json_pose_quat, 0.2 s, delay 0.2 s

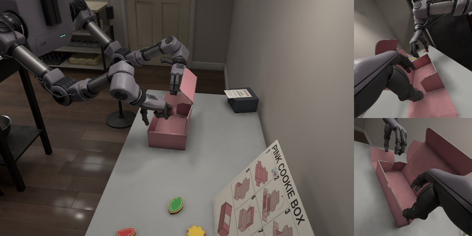R 679 -152 907, 5 13 -99, 61 78 13, 63, tips 15 8 124, 24 86 125, 5 86 125, -11 40 66, -27 38 59. L 654 74 908, 9 -48 -87, -38 79 -48, 63, tips 15 -9 125, 24 -86 126, 5 -87 125, -11 -40 66, -27 -38 60. Base. Camera 1084 -941 1506, -31 77 -56, 92 39 2
{"right": {"position": [0.679, -0.152, 0.907], "rotation": [0.000, 0.326, 0.943, 0.070], "gripper": 0.063, "thumb": [0.015, 0.008, 0.124], "index": [0.024, 0.086, 0.125], "middle": [0.005, 0.086, 0.125], "ring": [-0.011, 0.040, 0.066], "little": [-0.027, 0.038, 0.059]}, "left": {"position": [0.654, 0.074, 0.908], "rotation": [0.003, 0.197, -0.947, 0.255], "gripper": 0.063, "thumb": [0.015, -0.009, 0.125], "index": [0.024, -0.086, 0.126], "middle": [0.005, -0.087, 0.125], "ring": [-0.011, -0.040, 0.066], "little": [-0.027, -0.038, 0.060]}, "base": [0.000, 0.000, 0.000]}

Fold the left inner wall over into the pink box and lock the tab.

{"right": {"position": [0.697, -0.118, 0.905], "rotation": [-0.001, 0.418, 0.908, 0.026], "gripper": 0.070, "thumb": [0.015, 0.004, 0.124], "index": [0.024, 0.089, 0.125], "middle": [0.005, 0.089, 0.125], "ring": [-0.011, 0.040, 0.067]}, "left": {"position": [0.631, 0.152, 0.891], "rotation": [-0.021, 0.149, -0.949, 0.276], "gripper": 0.037, "thumb": [0.016, -0.029, 0.123], "index": [0.023, -0.073, 0.125], "middle": [0.005, -0.073, 0.124], "ring": [-0.011, -0.040, 0.064], "little": [-0.027, -0.038, 0.058]}}
